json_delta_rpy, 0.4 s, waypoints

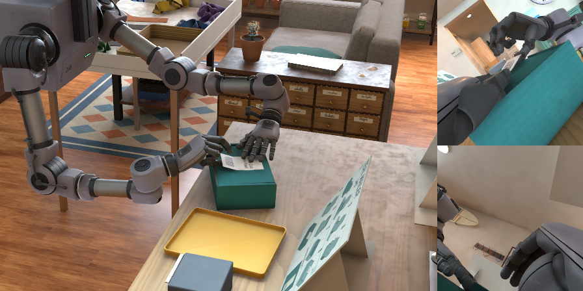R 581 -148 945, 79 48 -37, 32 19 93, 24, tips 15 23 125, 22 63 125, 5 63 125, -11 40 66, -27 38 59. L 639 -23 860, -5 -41 -91, 0 91 -41, 30, tips 55 -104 74, 30 -143 97, 5 -154 101, -20 -146 96, -44 -120 88. Base. Camera 968 -1666 1781, -23 86 -46, 96 27 2

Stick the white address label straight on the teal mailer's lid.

{"right": {"position": {"x": -19.0, "y": -8.3, "z": 2.2}, "rotation": {"roll": 0.0, "pitch": 0.2, "yaw": 0.1}, "grip": 0.09, "thumb": {"thumb_x": -0.5, "thumb_y": 6.7, "thumb_z": -1.5}, "index": {"index_x": 0.2, "index_y": 0.1, "index_z": 0.0}, "middle": {"middle_x": 0.0, "middle_y": -0.7, "middle_z": -0.8}, "ring": {"ring_x": -0.2, "ring_y": 0.2, "ring_z": -0.7}, "little": {"little_x": -0.3, "little_y": -0.1, "little_z": 0.1}}, "left": {"position": {"x": -6.0, "y": 4.3, "z": -17.2}, "rotation": {"roll": 4.4, "pitch": 2.0, "yaw": 1.2}, "grip": 0.16, "index": {"index_x": -1.0, "index_y": 8.1, "index_z": 8.1}, "middle": {"middle_x": 0.0, "middle_y": 11.1, "middle_z": 11.2}, "ring": {"ring_x": 2.0, "ring_y": 19.0, "ring_z": 17.0}, "little": {"little_x": -0.7, "little_y": -1.7, "little_z": -2.6}}, "base": {"forward": -0.1, "left": 0.0, "turn_left": 0.0}}
